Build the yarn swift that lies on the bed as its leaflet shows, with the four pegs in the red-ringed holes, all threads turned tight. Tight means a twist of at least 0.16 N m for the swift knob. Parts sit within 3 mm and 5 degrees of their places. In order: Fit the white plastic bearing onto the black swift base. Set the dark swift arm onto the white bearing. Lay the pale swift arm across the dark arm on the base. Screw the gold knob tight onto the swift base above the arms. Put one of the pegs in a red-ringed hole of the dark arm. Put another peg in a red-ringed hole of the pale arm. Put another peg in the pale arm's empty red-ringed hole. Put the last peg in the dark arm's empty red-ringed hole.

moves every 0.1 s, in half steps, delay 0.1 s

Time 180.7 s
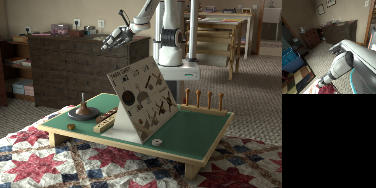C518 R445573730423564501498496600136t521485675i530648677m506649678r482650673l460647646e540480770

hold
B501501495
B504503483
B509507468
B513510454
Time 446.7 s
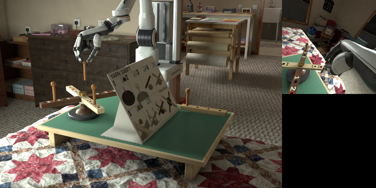C518 R425579652479595475404475486012t522549676i534584678m509581677r486560580l469559572e501481764

R443516484497504503500
R465518491t501520494i497487496m500493498r500501500
R482518495
R493512498
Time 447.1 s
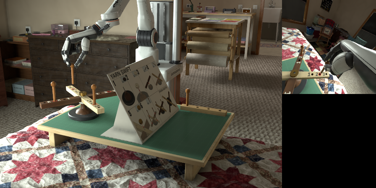C518 R412583648478594475404475489012t522549676i534584678m509581677r486560580l469559572e496483756

hold
hold
R500498503
hold
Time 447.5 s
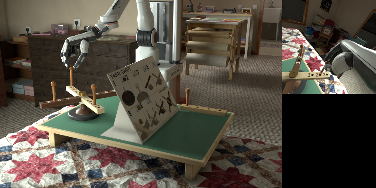C518 R411585648477594474404474489012t522549677i534583679m509581678r486561580l469559572e495484755

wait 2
R501500501
R503502503
R504506504499500499500
R504506504
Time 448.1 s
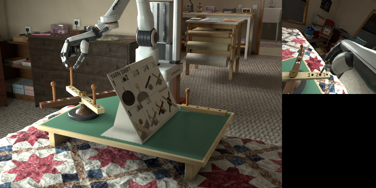C518 R411585648477594475404474489012t522549677i534583679m509581678r486561580l469559572e495484754

R503506503500500497500
R501508501
R501510501
R501510501
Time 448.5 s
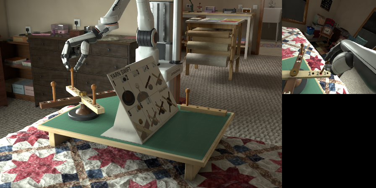C518 R412587648479594474404475489012t522549677i534583679m509581678r486561580l469559572e495484754

R501510501
R500510503
R500508503
R500508503
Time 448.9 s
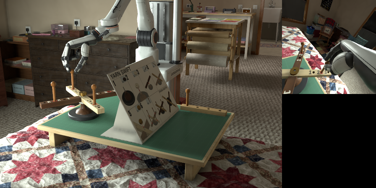C518 R412590648479594474404475489012t522549677i534583679m509581678r486561580l469559572e494484753

R500510503
R499510501
R500508500
R501502501
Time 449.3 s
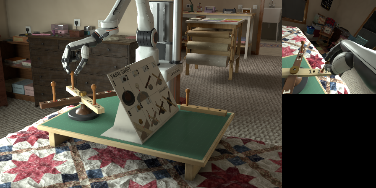C518 R412592648479594474404475489012t522549677i534583679m509581678r486561580l469559572e494485752

hold
hold
hold
Rt501512497i498492498m499495498
Rt500502500i500499500m500499500
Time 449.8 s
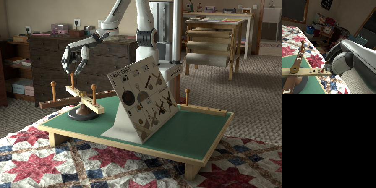C518 R412593648479594474404475489012t522549677i534583679m509581678r486561580l469559572e494485751

Rt500499500i500501500m500501500
Rt500499500i500502500m501502500
Rt500499499i500502499m500503499
Rt500498500i500502500m500503500
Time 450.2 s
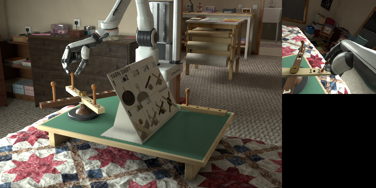C518 R412593648479594474404475489016t522547677i534585679m509582678r486561580l469559572e494485751

Rt500493499i500507499m500510499r500499502l501498503
Rt500490500i499510500m500512500r500495505l501497504
Rt500493500i499508500r500497508l501497508
Rr500499505l500499505
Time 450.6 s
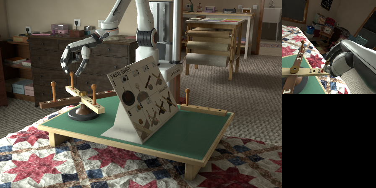C518 R412593648479594474404475489029t521541676i534592678m509591677r486559582l469557575e494485751

Rm500501500r500500504l500499504
Rr500500503l500500502
Ri500499500l501500502
Rr500500503l501500502
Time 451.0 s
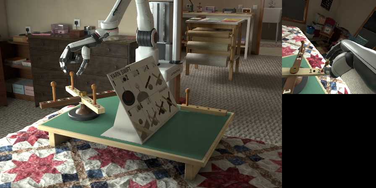C518 R412593648479594474404475489037t521537677i533596679m509596678r486557589l469556581e494485751

Rr500500503l501500503
Rr500500503
hold
R501492504t500502500m500499500r500500501
R504480507
R511464512t500501500
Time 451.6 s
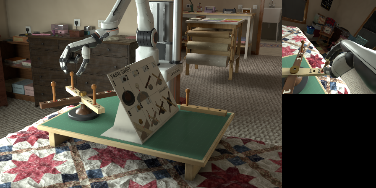C518 R412593648479594474404475489036t521538677i533595678m509595678r486557593l470556584e494485752

R519450515
R532440517500498500500
R556442517500494500500
R579446515500492500500
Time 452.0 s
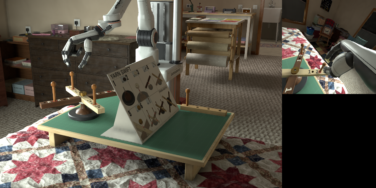C518 R416583651479594474404475489035t521539677i533595679m509595678r486557593l470556584e498482759

R593454513500488500500
R599464510500484497500
R600470512500480497500
R600474512500478497500
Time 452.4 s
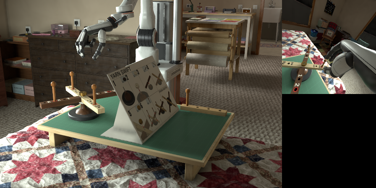C518 R435572653480594471405474481035t521539677i533595679m509595678r486557593l470556584e505479773

R604476514500476497500
R603478512500474497500
R603480512501474499500
R604482511501474499500
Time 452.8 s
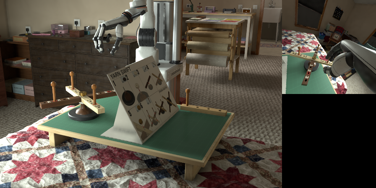C518 R458567656485593468410473466035t521539677i533595678m509595678r486557593l470556584e508480788

R604484511500476497500
R606486509502474496500
R603488509502474496500
R603490506500474497500
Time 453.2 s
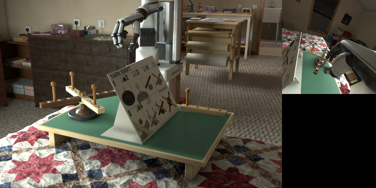C518 R481563658490593465418473450035t521539677i533595678m509595678r486557593l470556584e505481799

R605494505500474497500
R605500502503476497500
R606506498503474497500
R604514495501474499500
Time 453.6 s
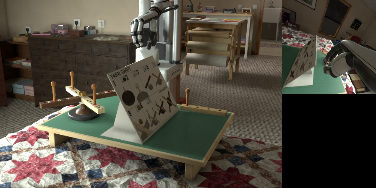C518 R504562659496593464428472436035t521539677i533595678m509595678r486557593l470556584e500482802

R601522492501474499500
R601532487502474496500
R593544480502474496500
R586556476501476499500
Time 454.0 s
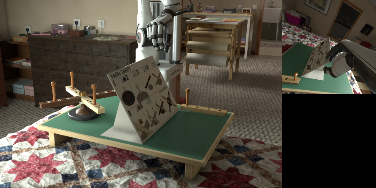C518 R527566657502594465441473424035t521539677i533595678m509595678r486557593l470556584e499481795

R578566473500476497500
R567572469500478497500
R553580469500480497500
R541582468499484499500
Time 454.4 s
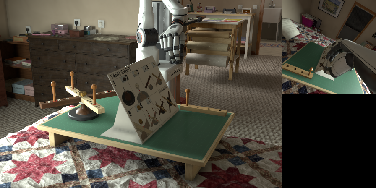C518 R544580651508594467454474415035t521539677i533595678m509595678r486557593l470556584e505479782

R530576473499490499500
R521568476497494497500
R512558481
R506546486499498499500
